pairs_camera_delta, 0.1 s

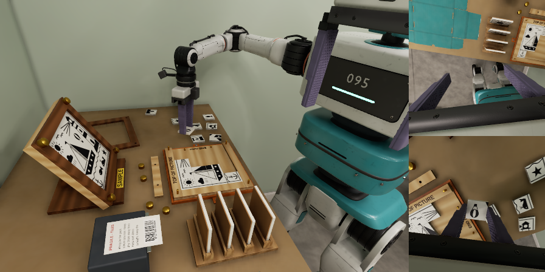R -68 -32 904, -3 87 49, 37 -45 82, 47. L 213 -29 353, -5 84 53, -52 -48 71, 128. Base. Camera 1391, 5 -84 -53

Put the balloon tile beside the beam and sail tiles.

R: position x=+16 y=+26 z=-40 rotation rx=-0.6 ry=-7.8 rz=-4.6 grip=-10 | L: position x=+0 y=+0 z=+0 | base forward=+0 left=+0 turn_left=+0.0
